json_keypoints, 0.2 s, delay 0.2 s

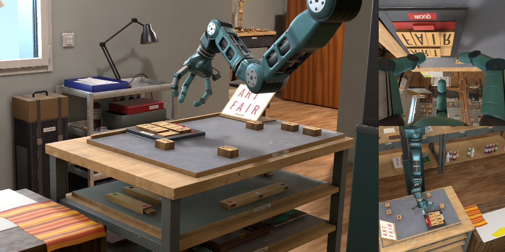R 628 -63 998, 5 49 -87, -83 51 24, 66, tips 0 -41 149, 36 21 149, -36 21 149. Base. Camera -729 1383 1347, 66 -72 -22, -73 -68 3
{"arm": {"points": [621.5, -122.4, 1102.0, 663.8, -85.3, 987.5, 592.4, -41.2, 1008.0], "thumb": [0.0, -41.3, 149.1], "index": [36.1, 20.8, 148.9], "middle": [-35.9, 20.7, 149.0]}, "base": [0.0, 0.0, 0.000]}

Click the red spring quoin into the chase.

{"arm": {"points": [594.7, -122.4, 1139.1, 635.9, -84.6, 1024.4, 564.1, -40.8, 1045.9], "thumb": [0.0, -41.9, 149.1], "index": [36.1, 20.9, 149.1], "middle": [-35.5, 20.4, 148.9]}}
